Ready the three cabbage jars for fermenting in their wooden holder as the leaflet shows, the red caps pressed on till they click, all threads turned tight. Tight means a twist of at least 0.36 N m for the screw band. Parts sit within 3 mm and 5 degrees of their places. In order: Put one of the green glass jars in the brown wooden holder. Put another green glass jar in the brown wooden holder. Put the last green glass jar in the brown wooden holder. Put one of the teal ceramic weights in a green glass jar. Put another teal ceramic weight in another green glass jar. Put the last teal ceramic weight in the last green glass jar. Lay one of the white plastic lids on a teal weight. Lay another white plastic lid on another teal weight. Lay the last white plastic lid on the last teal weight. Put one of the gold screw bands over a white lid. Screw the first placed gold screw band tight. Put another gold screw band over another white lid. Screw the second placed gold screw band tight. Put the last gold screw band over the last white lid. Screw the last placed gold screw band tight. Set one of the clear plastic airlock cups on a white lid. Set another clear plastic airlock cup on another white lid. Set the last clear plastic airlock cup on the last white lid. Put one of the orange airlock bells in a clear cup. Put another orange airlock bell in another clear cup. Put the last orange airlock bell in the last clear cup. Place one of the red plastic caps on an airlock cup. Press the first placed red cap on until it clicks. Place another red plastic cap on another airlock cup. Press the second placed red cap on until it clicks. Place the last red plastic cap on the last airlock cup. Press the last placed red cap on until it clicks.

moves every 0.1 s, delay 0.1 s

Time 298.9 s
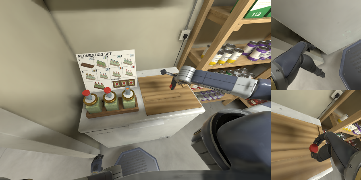C552 R562626355500600500538500592032t515525624i524572625m506571625r490542557l478542551e615557285 L433742249500600500524500403096t515512623i521394624m504394625r487393622l472396602e475629235 E486552

R451478487500489500500t501513497e486491524
R451478486500490500500t501515496i499492498m500493498e484488526
R451477486500490500500t501513497m500494498e480489528
R450478486500489501500t501515496m500493498e476489528
R450478486499489501500t501513497m500494499
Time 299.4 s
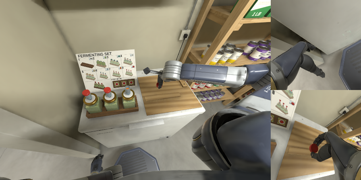C552 R535614348501600500519500598032t515525624i523572625m506571625r490543556l478542551e606551299 L433742249500600500524500403096t515512623i521394624m504394625r487393622l472396602e476629235 E486552

R451478487499490500500t501515496m500494498
R451479487500490500500t501516496i499491499m500493498e466489528
R450480486500490500500e464490527
R450481486500489500500i499491498e461491524
R450487486500489500500t501511498i500494499m500495499e459493522
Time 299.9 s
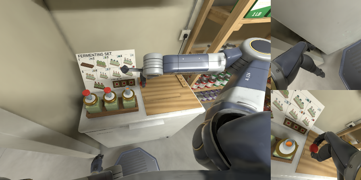C552 R508602341501600500499500600032t515525624i524572626m506571625r490543556l478542551e589545315 L433742249500600500524500403096t515512623i521394624m504394625r487393622l472396602e476629235 E486552

R452494486500490500500e459498520
R463499489500493501500e469501514
R476503493500495501500e479500507
R489502496e489500503
R497500498e496501501
